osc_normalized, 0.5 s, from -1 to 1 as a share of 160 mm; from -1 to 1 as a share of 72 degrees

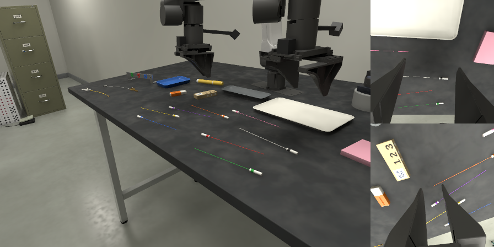R 339 -328 951, 8 2 -100, 15 99 3, 28. L 268 -8 961, 0 1 -100, 3 100 1, 75. Camera 767 356 1142, -40 -82 -41, -88 47 -8

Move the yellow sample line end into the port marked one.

[0.414, 0.170, -0.203, -0.072, -0.105, -0.364, 0.26, 0.000, 0.000, 0.000, 0.000, 0.000, 0.000, -1.00]
